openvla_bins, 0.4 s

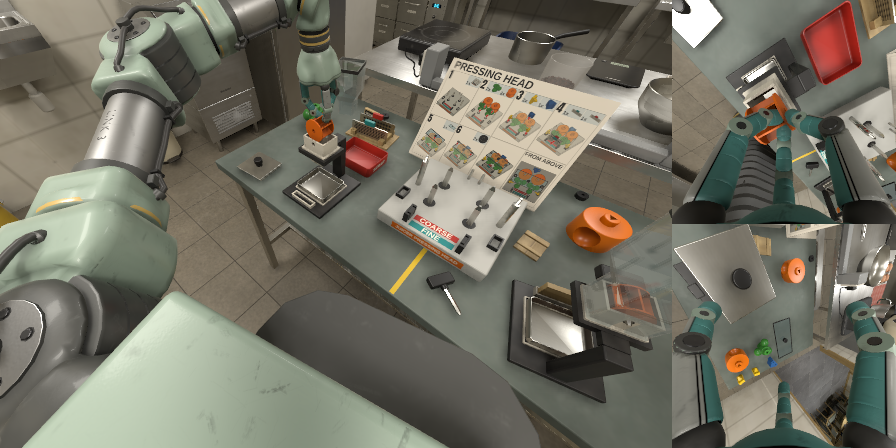R 500 -8 147, 36 17 92, 89 -37 -27, 142, tips 0 -82 147, 71 41 147, -71 41 147. L -29 -267 624, 7 54 84, 66 -66 37, 1, tips 0 9 147, 7 -4 147, -7 -4 147. Base. Head 27 52. Camera 566, 0 -61 -79

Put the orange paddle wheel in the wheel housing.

128 128 128 128 128 128 255 128 128 128 128 128 128 128 128 128 128 133 134 128 128 128 11 128 128 128 128 128 128 128 128 128 128 128 128 128 128
